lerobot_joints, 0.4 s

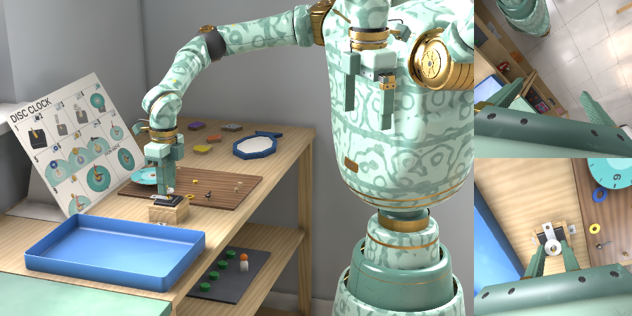R joints 88 37 -98 85 -124 88 73, 539 -217 82, 1 0 -100, -75 -66 0, 30. L joints 17 141 2 126 163 -85 49, 335 339 394, 0 0 -100, 0 100 0, 110. Torso joints 291. Base. Camera 1063 1480 825, -36 -86 -36, -92 40 -3
{"right_j1.pos": 87.9, "right_j2.pos": 37.5, "right_j3.pos": -98.5, "right_j4.pos": 85.3, "right_j5.pos": -124.0, "right_j6.pos": 87.9, "right_j7.pos": 72.7, "right_grip.pos": 28, "left_j1.pos": 17.4, "left_j2.pos": 140.6, "left_j3.pos": 2.1, "left_j4.pos": 126.2, "left_j5.pos": 163.3, "left_j6.pos": -84.8, "left_j7.pos": 49.4, "left_grip.pos": 100, "t1.pos": 291.2, "forward.pos": 0.0, "left.pos": 0.0, "turn_left.pos": 0.0}

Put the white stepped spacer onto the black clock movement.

{"right_j1.pos": 86.2, "right_j2.pos": 36.9, "right_j3.pos": -98.5, "right_j4.pos": 84.0, "right_j5.pos": -124.5, "right_j6.pos": 86.3, "right_j7.pos": 73.1, "right_grip.pos": 19, "left_j1.pos": 17.5, "left_j2.pos": 140.6, "left_j3.pos": 2.1, "left_j4.pos": 126.2, "left_j5.pos": 163.4, "left_j6.pos": -84.8, "left_j7.pos": 49.4, "left_grip.pos": 100, "t1.pos": 291.2, "forward.pos": 0.0, "left.pos": 0.0, "turn_left.pos": 0.0}
